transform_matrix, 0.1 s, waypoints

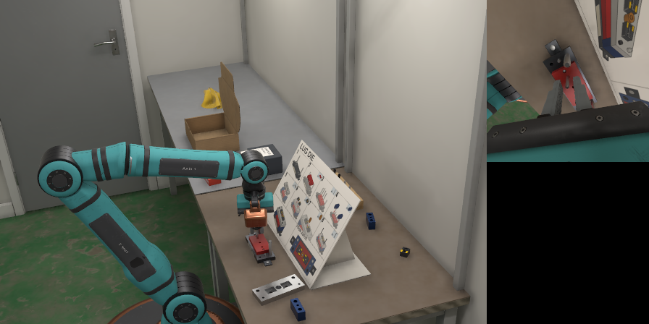R 314 54 61, 0 0 -100, 100 2 0, 20. Base. Camera 360 -1512 1108, -4 89 -46, 100 1 -6
matrix: -0.016 1.000 0.003 0.314 1.000 0.016 0.001 0.054 0.001 0.003 -1.000 0.061; gripper: 0.020
base: 0.000 0.000 0.000

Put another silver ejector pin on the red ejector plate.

matrix: -0.024 1.000 -0.003 0.314 1.000 0.024 0.004 0.054 0.004 -0.003 -1.000 0.063
base: 0.001 -0.001 0.000
